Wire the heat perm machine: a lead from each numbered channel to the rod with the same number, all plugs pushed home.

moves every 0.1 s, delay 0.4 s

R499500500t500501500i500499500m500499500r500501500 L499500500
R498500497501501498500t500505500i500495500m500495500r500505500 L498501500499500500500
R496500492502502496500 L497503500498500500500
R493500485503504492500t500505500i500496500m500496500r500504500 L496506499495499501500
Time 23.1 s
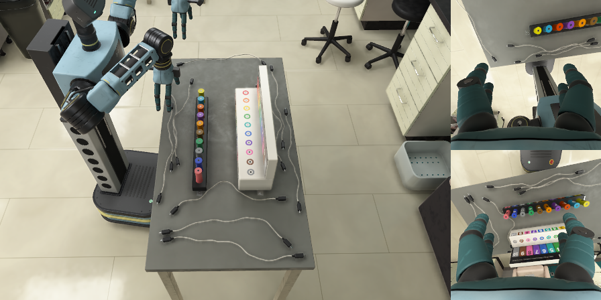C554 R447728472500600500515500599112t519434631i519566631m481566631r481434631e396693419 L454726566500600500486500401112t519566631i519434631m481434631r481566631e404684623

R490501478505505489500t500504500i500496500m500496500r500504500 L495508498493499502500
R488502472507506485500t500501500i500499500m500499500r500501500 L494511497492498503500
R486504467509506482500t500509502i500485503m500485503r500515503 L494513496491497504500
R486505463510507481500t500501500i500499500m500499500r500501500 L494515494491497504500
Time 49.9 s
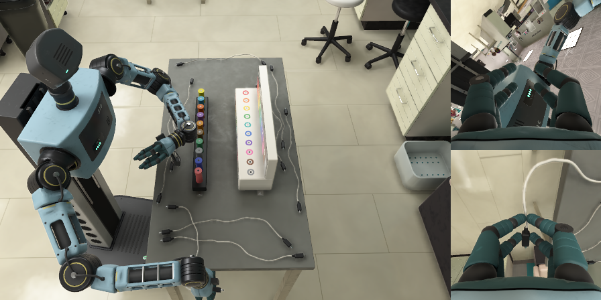C554 R482807328515599504505495600000t519493629i519508629m481512631r481487631e397751326 L420773427424500435548432444028t519522631i519478631m481478631r481522631e423773534

L538534487533499447500
L544522489525496451500
L543512491518495456500
L538504493512495464500
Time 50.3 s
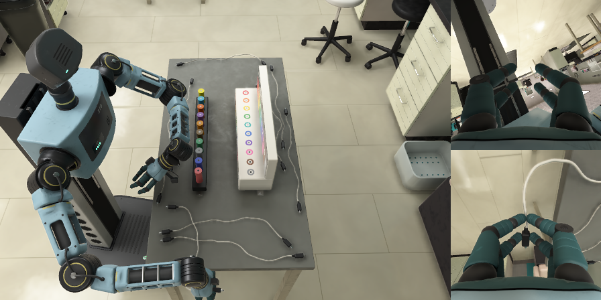C554 R482807328515599504505495600000t519493629i519508629m481512631r481487631e397751326 L417794417430566473501463407028t519522631i519478631m481478631r481522631e442765510

L529500495508496473500
L519498497504497482500
hold
hold
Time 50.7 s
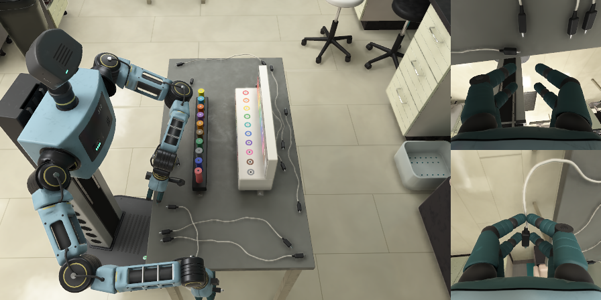C554 R482807328515599504505495600000t519493629i519508629m481512631r481487631e397751325 L432803413475597496493493400028t519522631i519478631m481478631r481522631e451753494

hold
L499500501
L499500501500500500500
hold
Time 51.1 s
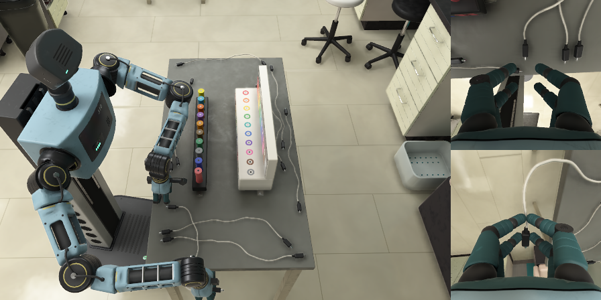C554 R482807328515599504505495600000t519493629i519508629m481512631r481487631e397751326 L439802412495600500495500400028t519522631i519478631m481478631r481522631e452747488

L500503501
L502509501
L506518501
L509526501
L511531502
L513535502
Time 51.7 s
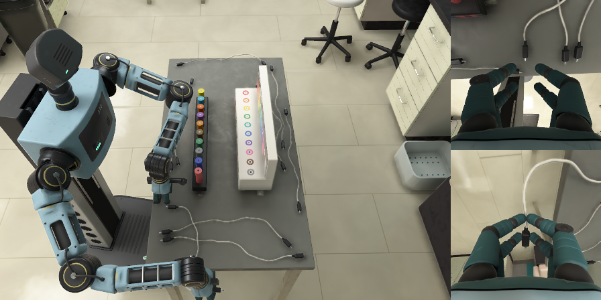C554 R482807328515599504505495600000t519493629i519508629m481512631r481487631e397751326 L439803412496600500495500400028t519522631i519478631m481478631r481522631e452747488

L515534502
L517531501
L516527501
L512522501
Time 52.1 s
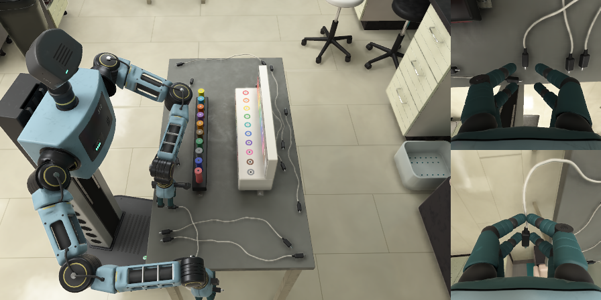C554 R482807328515599504505495600000t519493629i519508629m481512631r481487631e397751326 L442812412495600501495500400028t519522631i519478631m481478631r481522631e451749488

L507515501
L503508501
hold
hold
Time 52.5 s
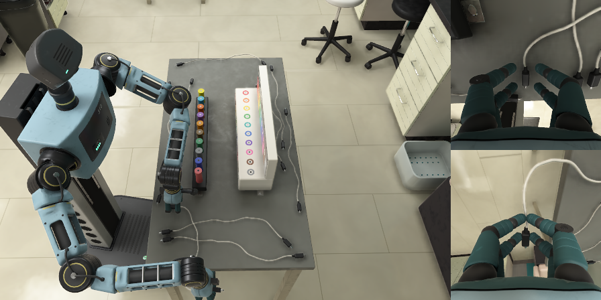C554 R482807328515599504505495600000t519493629i519508629m481512631r481487631e397751325 L448822412495600501495500400028t519522631i519478631m481478631r481522631e450753487

hold
L499501501
L499503501
hold
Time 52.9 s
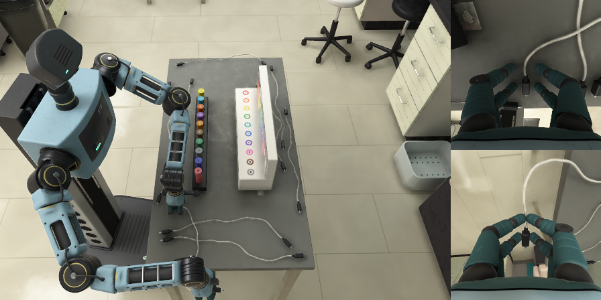C554 R482807328515599504505495600000t519493629i519508629m481512631r481487631e397751325 L449825412495600500495500400028t519522631i519478631m481478631r481522631e449754487

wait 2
Lt500495500i500505500m500506500r500494500
L500503501
Lt500495500
Lt500495500i500505500m500506500r500494500
Lt500495500i500505500m500506500r500494500
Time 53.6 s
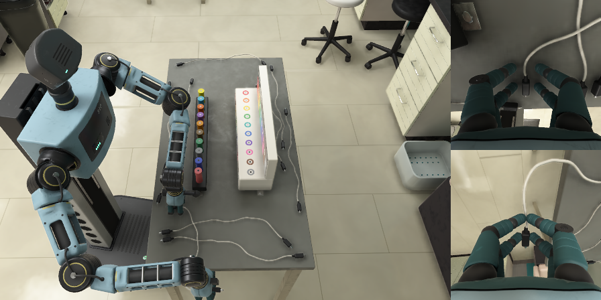C554 R482807328515599504505495600000t519493629i519508629m481512631r481487631e397751326 L449825412496600500495500400028t519522631i519478631m481478631r481522631e449754487

Lt500495500i500505500m500506500r500494500
Lt500495500i500505500m500501500r500499500
Lt500496500i500505500
Li500505500
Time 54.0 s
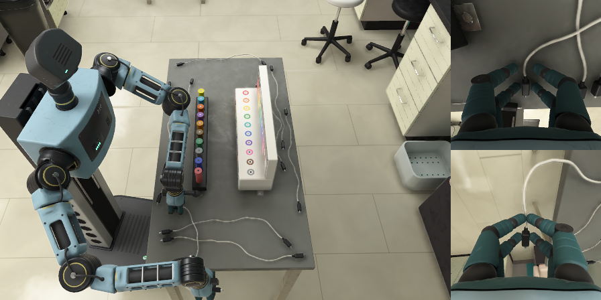C554 R482807328515599504505495600000t519493629i519508629m481512631r481487631e397751326 L449825412496600500495500400020t519517631i519481631m481484631r481516631e449754487

Lt500496499i500506498m500510497r500491497
Lt500487493i500520490m500524488r500476488
Lt500480488i500530481m500535478r500465478
Lt500483490i500526484m500533480r500467480
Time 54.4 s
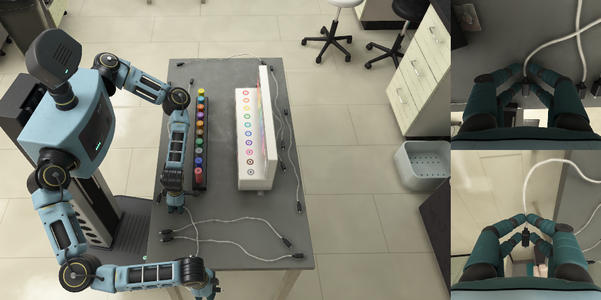C554 R482807328515599504505495600000t519493629i519508629m481512631r481487631e397751326 L449825412496600500495500400011t519512631i519485631m481485632r481514632e449754487

Lt500487494i500520489m500528485r500472485
Lt500485493i500523487m500531483r500469483
Lt500485492m500531482r500469482
L499501501
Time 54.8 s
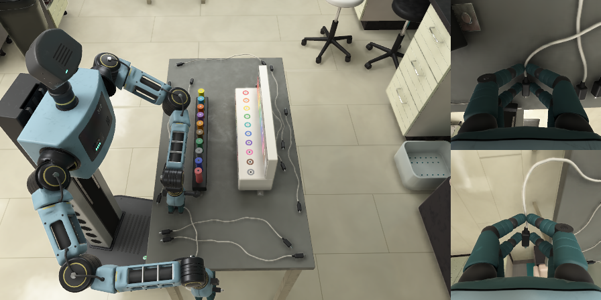C554 R482807328515599504505495600000t519493629i519508629m481512631r481487631e397751326 L449826412496600500495500400000t519507629i519491629m481488631r481513631e449754487

Lt500486492i500522487m500529483r500470483
Lt500487493i500521488m500528484r500471484
Li500521489m500528485r500472485
L499496501i500520489
L500488500m500527485
L501476498t500488494
R498499502 L502465495499499501500m500527486r500473486
R496498505502501500500 L503461495497496504500i500519490
R493497509506503500500 L505462497494492508500
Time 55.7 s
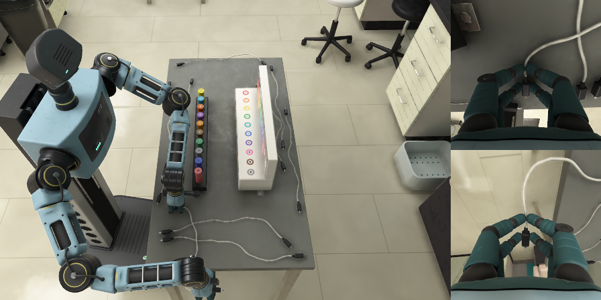C554 R482807328515599504505495600000t519493629i519508629m481512631r481487631e397751326 L449826412495600500495500400000t519507629i519491629m481488631r481513631e449754487

R490496513508504501500 L506468500491489512500m500526486
R489496515510504501500 L506474503490487515500t500489494
R489496516510504501500 L505478505489487516500i500518490r500474486
R488496516511504501500 L505480506489486516500i500518491m500525487r500474487
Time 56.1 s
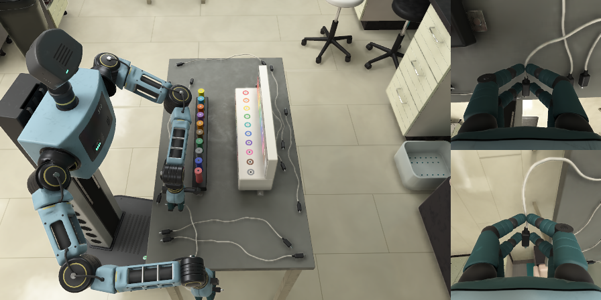C554 R482807328515599505505494600000t519493629i519508629m481512631r481487631e397751325 L450816410494600499497499400000t519507629i519491629m481488631r481513631e451751487

R488496516511505502500 L505481507488486516500
R488496516511505502500 L505481507489486517500i500519490m500526486r500473486
R489495516511505502500 L505482507489486517500
R489496516510504502500 L505483508489486517500
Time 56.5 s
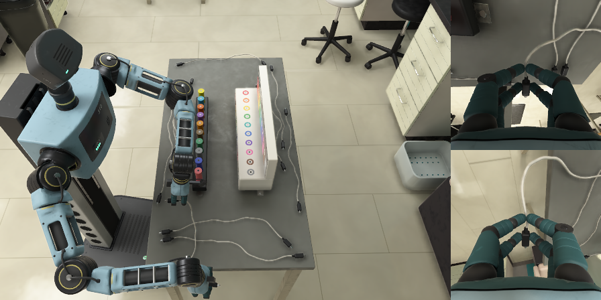C554 R479806333515598514510485598000t519493629i519508629m481512631r481487631e394751324 L452807410480597487511489401000t519507629i519491629m481488631r481513631e452750493

R490496515510504502500 L504484508490487515500
R491497514509504502500 L504486507491488514500
R493497511508504501500 L503488506493490512500t500488494
R494497509506503501500 L502491505494492509500
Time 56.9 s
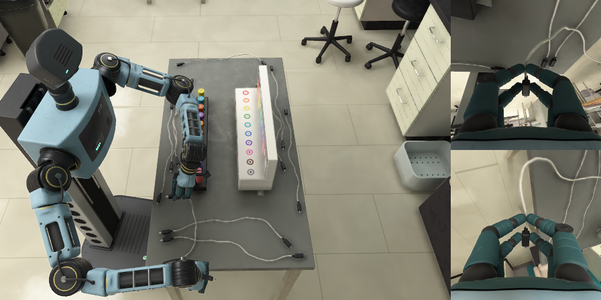C554 R475805338514596525516473595000t519493629i519508629m481512631r481487631e391751323 L453800412466589471529481406000t519507629i519491629m481488631r481513631e451753502

R496498507 L501494504496495506500
hold
R498499503501500500500
L499499501
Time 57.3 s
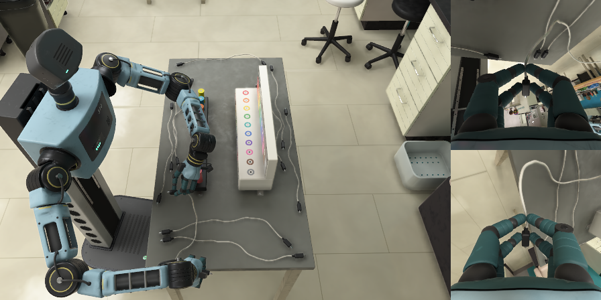C554 R473804343514593534521464591000t519493629i519508629m481512631r481487631e388751322 L455795413457579457546478414000t519507629i519491629m481488631r481513631e449755508

hold
hold
hold
hold
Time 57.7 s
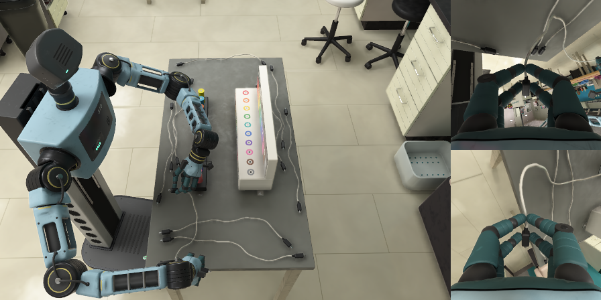C554 R472803344514592537522461589000t519493629i519508629m481512631r481487631e388751322 L455794414455575452551477417000t519507629i519491629m481488631r481513631e448756510

hold
Rm500480491
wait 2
R498498504501501500500 L500497502499498502500
R496498506503501501500 L501495503497496505500
R494497509505502501500 L502492505495493508500
R493496511507503502500 L504490506493491511500
R492496513508504502500m500481491 L505487508492489514500
R491495515510505502500 L505485509491487516500
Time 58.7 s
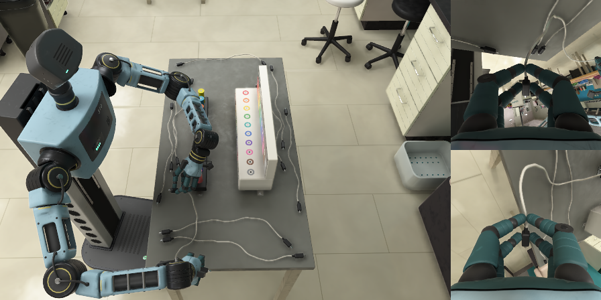C554 R472803345514591538523460589000t519493629i519508629m481512631r481487631e387751322 L455793414455575451552477417000t519507629i519491629m481488631r481513631e448756510

R490496516511505503500 L506484509490485517500
R490495517511505503500 L506484509490485518500
R490495518511505503500 L506485509490485518500
R490495518511505503500 L506485509490485518500
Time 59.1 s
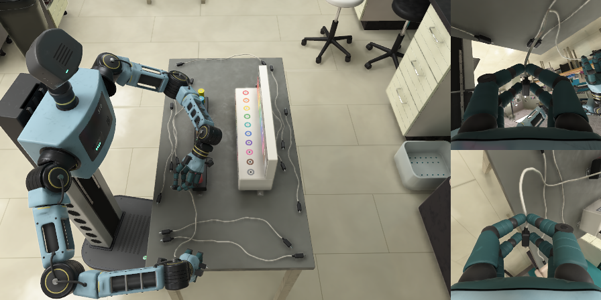C554 R470802348513589544527454584000t519493629i519508629m481512631r481487631e386751322 L457790415451565441563479425000t519507629i519491629m481488631r481513631e446758514

R490495518512505504500 L507486509490485518500
R490495518512505504500 L507486510491485518500
R491495518512505504500 L507487510491485519500
R491495518511505504500 L507487510491484519500
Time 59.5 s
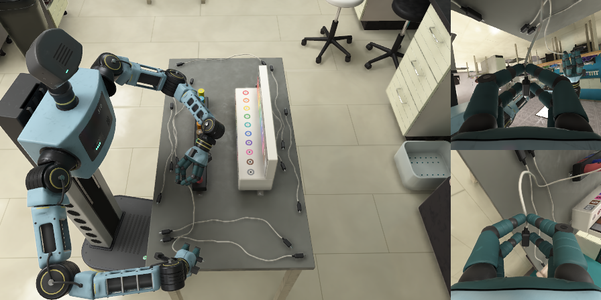C554 R467801354513583554533445576000t519493629i519508629m481512631r481487631e383752321 L459784418451547427578486439000t519507629i519491629m481488631r481513631e442761520

R492495518511505504500 L507488509492484519500
R491495518511505504500 L507489509492484519500
R491495518512506504500 L508489510492485519500
R491495518512505504500 L508490510493485519500
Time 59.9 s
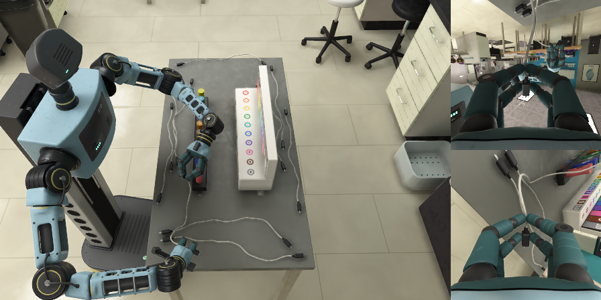C554 R464799360514576564540437566000t519493629i519508629m481512631r481487631e380752321 L462779420457530415589498455000t519507629i519491629m481488631r481513631e437765526

R492495518512505504500 L508491510493485519500t500489494
R492496519512505505500 L508492510494485519500
R493496519512505505500 L509493510494485520500
R492496519512506505500 L509493511494486520500t500488494
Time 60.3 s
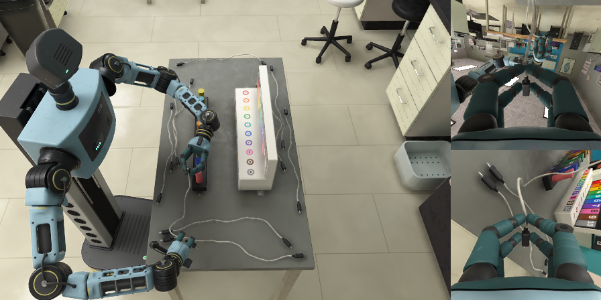C554 R461798366514567572547431555000t519493629i519508629m481512631r481487631e378752320 L465775423469514406594515471000t519507629i519491629m481488631r481513631e431767531

R493495519511506505500 L510494511494486521500m500527486
R493495519511505505500 L510495511495486521500
R493495520512505505500 L510496511495486521500
R493495520512505505500 L510496511496486521500
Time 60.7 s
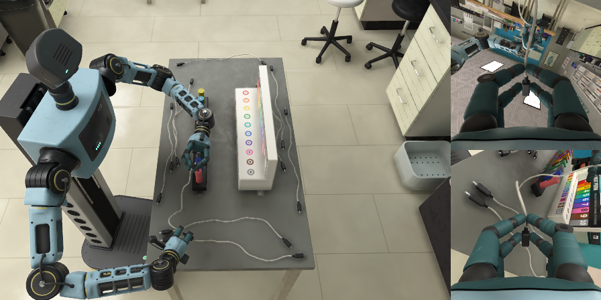C554 R459796372516558580554427542000t519493629i519508629m481512631r481487631e375753321 L468773426484502401593535486000t519507629i519491629m481488631r481513631e425769536

R493495520512506506500 L511496511496486521500m500526486
R493495520512505506500 L511497511496486521500
R494495520512505506500 L512498512496487521500
R493495521512505506500 L512499512496487521500
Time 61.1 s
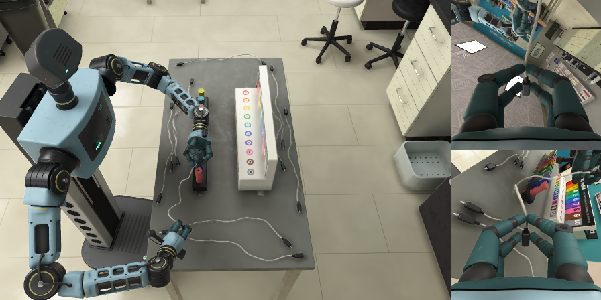C554 R457795378518548586560426529000t519493629i519508629m481512631r481487631e373755321 L472771429500495400583556497000t519507629i519491629m481488631r481513631e420770539

R494495521512506506500 L513499512496487521500
R493495521512506506500e491510506 L513499512496487521500
R493495522512506506500 L514499513496487521500
R493495522512506506500 L514499513496487522500
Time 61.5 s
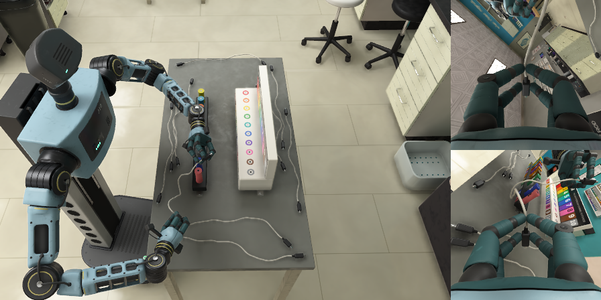C554 R456793385520537591566427515000t519493629i519508629m481512631r481487631e371756322 L477770433517493402567574506000t519507629i519491629m481488631r481513631e416769543

R494494523512506506500 L515500513496487522500
R494494523513505507500 L514500512495487522500
R494494523513505507500 L515501513495487521500
R494495523513506507500 L514501513495487521500
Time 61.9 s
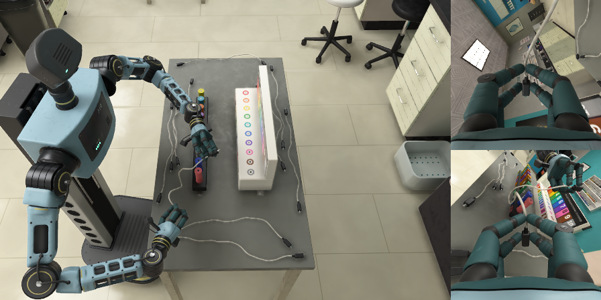C554 R454791392524526593572431501000t519493629i519508629m481512631r481487631e368759323 L482770437533495406545588511000t519507629i519491629m481488631r481513631e414766546

R493495523513506507500 L515502513495487521500
R494494523513506508500 L514502512494488521500
R494494523513506508500 L515503512494488522500
R494494524512506508500 L515504512494489522500
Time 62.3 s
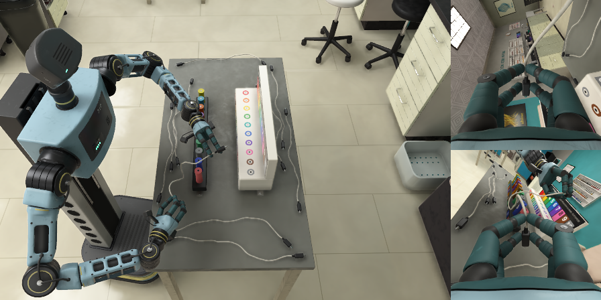C554 R452789400529514595577437486000t519493629i519508629m481512631r481487631e366762326 L487770441547501412520597511000t519507629i519491629m481488631r481513631e414763549

R494495524512507508500 L515505512494489522500
R494495524512506508500 L514506511494490522500
R495495524513506509500 L513506511494490523500
R495495524513506509500e489516518 L513506510494491523500
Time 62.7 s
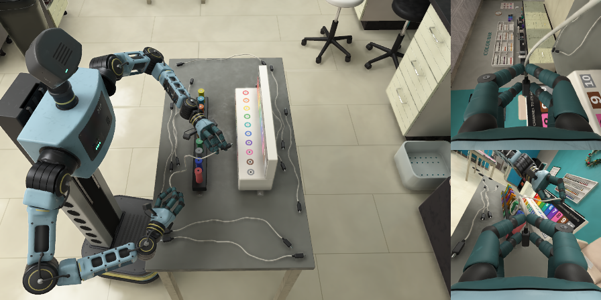C554 R451787407535503594581448472000t519493629i519508629m481512631r481487631e363766329 L493771445558508419494600506000t519507629i519491629m481488631r481513631e416759551

R495495524513507509500 L513507509494492523500
R495495525512507509500 L513507509494492523500
R496495525512506509500 L513506508493493524500
R496495524512506509500 L512505507493493524500
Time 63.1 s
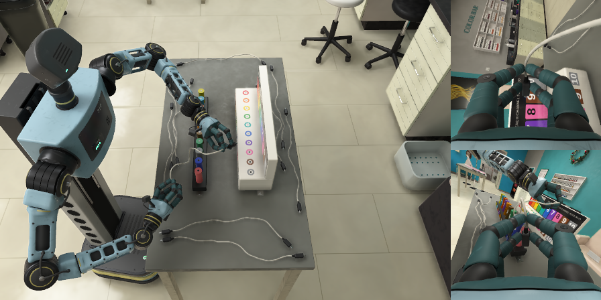C554 R450785415541494591583460460000t519493629i519508629m481512631r481487631e360770333 L498774449564519425468595497000t519507629i519491629m481488631r481513631e419755552

R497495524511506509500 L512505507493493523500
R497495523511506510500 L512504507492494523500
R498495523511506510500 L512504507491494523500
R499496523511506510500 L511503505490494523500
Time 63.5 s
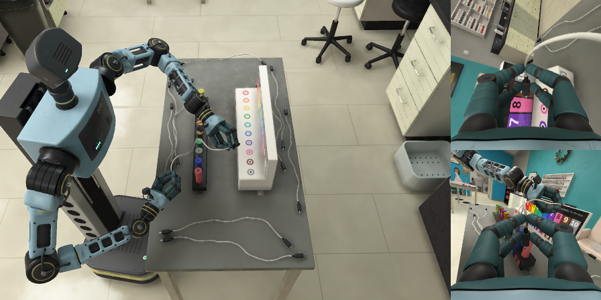C554 R449784423549486586582476449000t519493629i519508629m481512631r481487631e356775339 L503776452563530429445582486000t519507629i519491629m481488631r481513631e424749553

R500497524511506510500 L510503504490494522500e513482496
R502497524511506511500 L510503502489495522500e513486494
R503498523511506511500 L509503501487495521500e512487494
R504499523510506511500 L508505498486496521500e510495493
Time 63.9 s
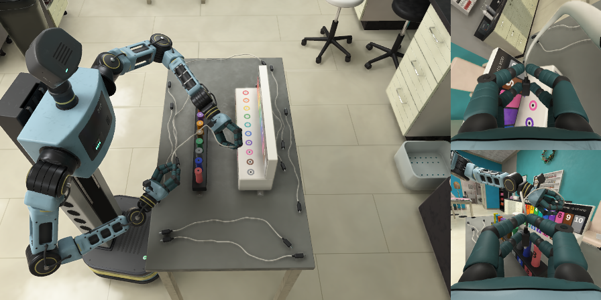C554 R449782431557481580580492441000t518493629i519508629m481512631r481487631e354779346 L507778454559540430427563475000t519507629i519491629m481488631r481513631e428743552

R507501524506506510500 L508509494484497518500e508507491
R510502524502505508500 L509512491483498515500
R508502518 L507510492486498510500
hold
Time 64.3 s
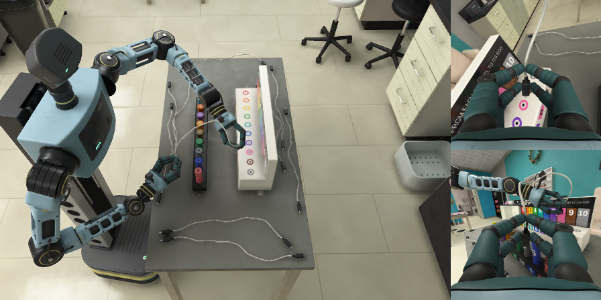C554 R450781439565479573576509436000t518493629i519508629m481512631r481487631e352784354 L511780455553545428416540463000t519507629i519491629m481488631r481513631e432738550

R500500503499500501500
Li500519490
hold
hold
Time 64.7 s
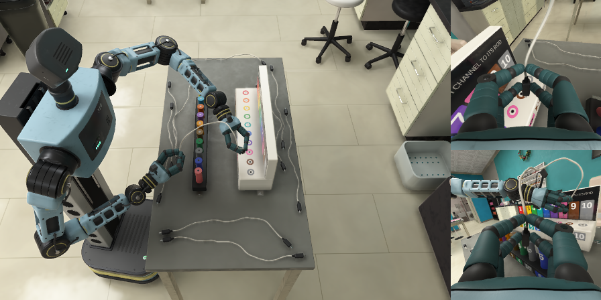C554 R453782446570482569571518432000t518493629i519508629m481512631r481487631e353787362 L513783452547540422412519456000t519507629i519491629m481488631r481513631e434742547

hold
R500500499
R500500497 L499499498
hold
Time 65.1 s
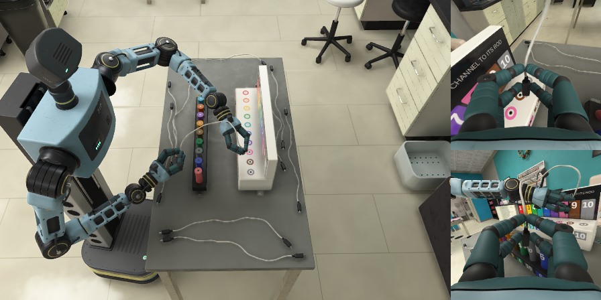C554 R453782446570483569571518432000t518493629i519508629m481512631r481487631e354787362 L513783452547539421412517456000t519507629i519491629m481488631r481513631e434744547

hold
hold
hold
R507503509494500500500 L503507491492500500500
R515507519488500500500 L509515483484501500500
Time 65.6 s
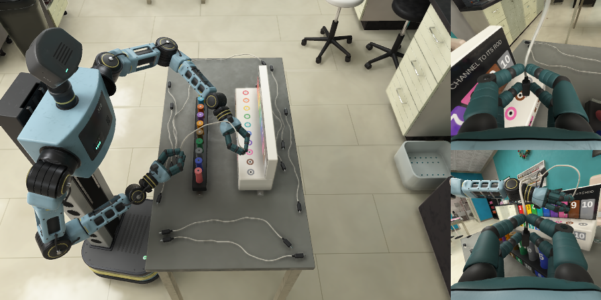C554 R453782446570483569571518432000t518493629i519508629m481512631r481487631e354787361 L514783452547539421412517456000t519507629i519491629m481488631r481513631e434744547

R523508527484500500500 L513519479478500500500
R527507530483500500500 L514518481476499499500
R526504529484500500500 L512513485477498499500
R522502527486500500500e558495498 L509508488480499499500
R517500522490500500500e548493500 L506504491485499499500
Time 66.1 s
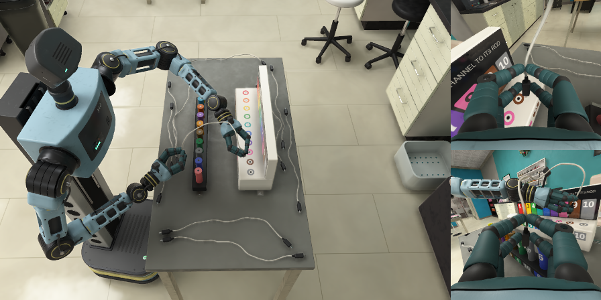C554 R455783448570486570571514431000t518493629i519508629m481512631r481487631e358788361 L515785449547534418412514455000t519507629i519491629m481488631r481513631e434750544

R512500516493500500500e536494501 L504502492489499500500
R508500509e522495501 L501501495
R503500504e511498500 L500501497
R500500501e505499500
